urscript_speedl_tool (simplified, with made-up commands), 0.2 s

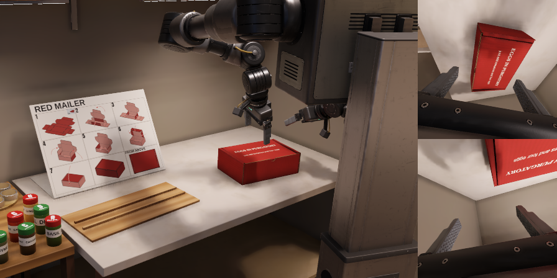R 360 557 1780, -41 54 74, -87 0 -49, 104. L 188 549 1617, 12 92 38, -49 -28 82, 104. Base. Camera 741, 2 34 94, 100 -5 0

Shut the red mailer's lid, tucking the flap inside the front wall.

right: speedl(in_tool([-0.028, 0.004, -0.037, 0.14, 0.08, 0.09]), a=5)
right: rq_move(15)
left: speedl(in_tool([0.032, 0.006, -0.055, 0.00, 0.00, 0.00]), a=5)
left: rq_move(15)
set_base([0.000, 0.000, 0.00])
